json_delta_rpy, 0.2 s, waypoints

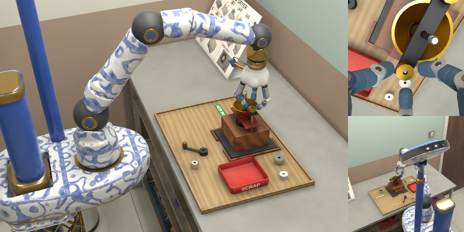R 571 -55 207, 0 13 -99, 100 -3 0, 33, tips 0 -25 147, 21 12 146, -21 12 146. Base. Camera -11 -1308 1115, 20 80 -57, 96 -28 -6

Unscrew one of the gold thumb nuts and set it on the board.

{"arm": {"position": {"x": 0.1, "y": 0.1, "z": 0.8}, "rotation": {"roll": -0.5, "pitch": 3.3, "yaw": -26.5}, "index": {"index_x": 0.2, "index_y": -0.7, "index_z": 0.1}, "middle": {"middle_x": -0.1, "middle_y": 0.1, "middle_z": -0.1}}, "base": {"forward": -0.2, "left": 0.1, "turn_left": 0.0}}
